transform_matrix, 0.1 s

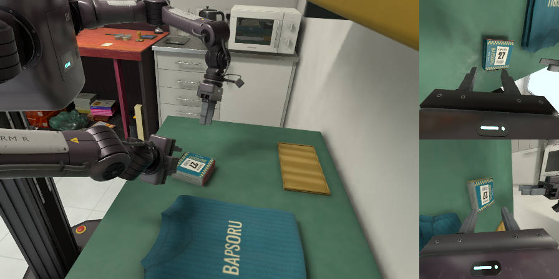R 401 -170 138, 40 72 -57, 28 50 82, 50. L 510 24 150, -20 -37 -91, -44 -79 42, 50. Base. Camera 403 -744 568, 13 83 -53, 99 -13 4
right matrix: -0.874 0.279 0.398 0.401 0.486 0.500 0.717 -0.170 0.001 0.820 -0.573 0.138; gripper: 0.050
left matrix: 0.874 -0.440 -0.203 0.510 -0.485 -0.794 -0.366 0.024 0.000 0.419 -0.908 0.150; gripper: 0.050
base: 0.000 0.000 0.000

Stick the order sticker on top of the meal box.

right matrix: -0.874 0.278 0.398 0.401 0.486 0.500 0.717 -0.170 0.000 0.820 -0.572 0.138
left matrix: 0.874 -0.444 -0.195 0.504 -0.485 -0.801 -0.350 0.012 -0.001 0.401 -0.916 0.140; gripper: 0.010
